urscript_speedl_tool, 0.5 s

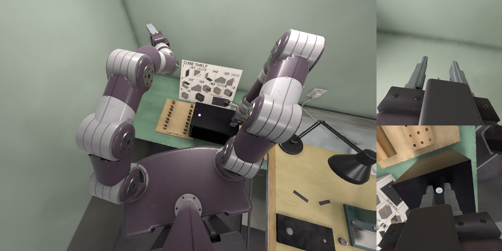R 260 720 347, -5 100 2, -36 0 -93, 22. L -176 416 667, -45 -2 89, -5 100 0, 48. Base. Camera 1757, 0 91 41, 100 0 0

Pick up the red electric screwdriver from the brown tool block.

speedl(in_tool([0.001, -0.010, -0.033, 0.00, 0.00, 0.00]), a=5) # right
rq_move(195) # right
speedl(in_tool([0.000, 0.000, 0.000, 0.00, 0.00, 0.00]), a=5) # left
rq_move(124) # left
set_base([0.000, 0.000, 0.000])
